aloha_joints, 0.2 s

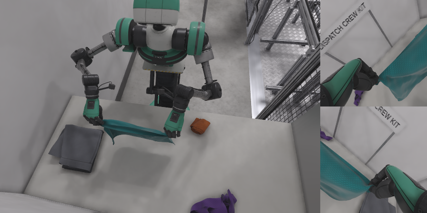R joints 69 58 -51 111 56 -74 38, 551 -216 1137, 17 3 -98, 97 14 17, 0, tips 14 39 124, 21 50 126, 4 50 125, -13 47 122, -28 49 109. L joints 50 24 -22 110 32 -96 19, 552 141 1140, 16 -4 -99, -96 23 -17, 0, tips 16 -43 124, 22 -51 126, 3 -49 126, -13 -47 122, -28 -49 110. Torso joints 323. Base. Camera 855 220 1950, -47 -16 -87, -20 98 -8
[0.870, 0.417, -0.380, 1.915, 0.553, -1.673, 0.336, 0.00, 0.016, -0.043, 0.124, 0.022, -0.051, 0.126, 0.003, -0.049, 0.126, -0.013, -0.047, 0.122, -0.028, -0.049, 0.110, 1.203, 1.021, -0.882, 1.945, 0.978, -1.291, 0.667, 0.00, 0.014, 0.039, 0.124, 0.021, 0.050, 0.126, 0.004, 0.050, 0.125, -0.013, 0.047, 0.122, -0.028, 0.049, 0.109, 0.323, 0.000, 0.000, 0.000]

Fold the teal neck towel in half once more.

[0.870, 0.412, -0.391, 1.914, 0.523, -1.679, 0.366, 0.00, 0.020, -0.079, 0.102, 0.018, -0.028, 0.114, 0.005, -0.036, 0.119, -0.013, -0.047, 0.122, -0.028, -0.049, 0.110, 1.218, 1.011, -0.902, 1.946, 0.946, -1.313, 0.719, 0.00, 0.020, 0.077, 0.103, 0.018, 0.026, 0.113, 0.004, 0.040, 0.119, -0.013, 0.048, 0.122, -0.028, 0.049, 0.109, 0.324, 0.000, 0.000, 0.000]
